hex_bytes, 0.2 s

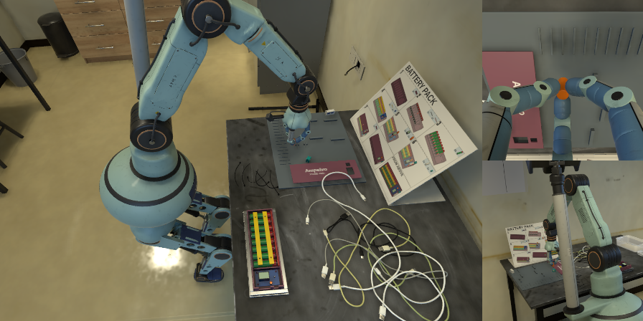R 152 777 733, 0 100 0, 44 0 90, 8, tips 0 -12 146, 10 6 146, -11 6 146. Base. Camera 880, -4 77 64, 100 5 0

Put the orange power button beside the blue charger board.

75353C7FD800800800FFF800800800800800800800800800800800800
